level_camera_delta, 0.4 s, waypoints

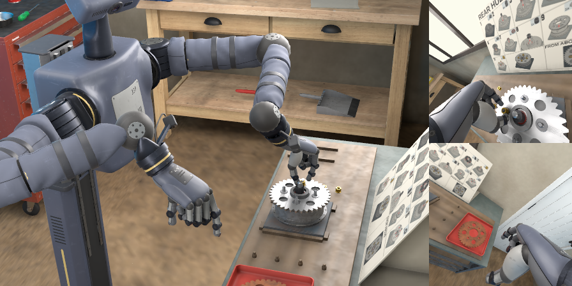R -66 724 1003, 0 100 0, 91 0 -42, 56, tips 15 -1 125, 15 95 126, 6 44 74, -10 40 65, -22 39 59. L 195 855 1371, 0 100 1, -90 0 -43, 9, tips 15 -30 124, 15 -64 126, 6 -43 74, -10 -41 66, -21 -39 60. Base. Camera 1826, -2 48 88, 100 4 0

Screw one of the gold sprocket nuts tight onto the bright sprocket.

R499501500500500500501i500500500m500500499r500500500l501499499 L500506500499500500491t499493500i501509500m500500500r500500500l500500499 B500500500
